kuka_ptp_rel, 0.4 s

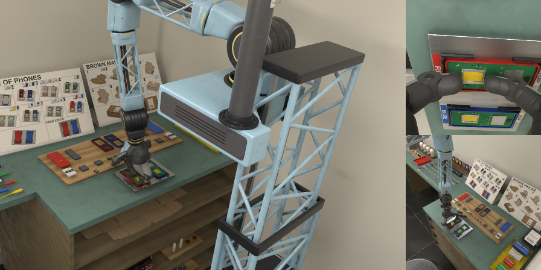R joints -7 79 -3 112 29 -12 -21, 511 -8 24, 0 -15 -99, 100 -2 0, 24, tips 0 -25 158, 30 125 157, 0 23 160, -30 122 159. Torso joints 848. Camera -554 894 1022, 57 -67 -49, -70 -70 13

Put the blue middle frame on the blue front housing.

PTP_REL {A1 -0.06, A2 -0.68, A3 -0.05, A4 0.61, A5 -0.01, A6 0.06, A7 0.03}
GRIP(28.3)
SET_thumb({thumb_x 0.0, thumb_y -2.8, thumb_z -0.1})
SET_middle({middle_x 0.0, middle_y 2.3, middle_z 0.1})
SET_ring({ring_x 0.0, ring_y 0.6, ring_z -1.4})
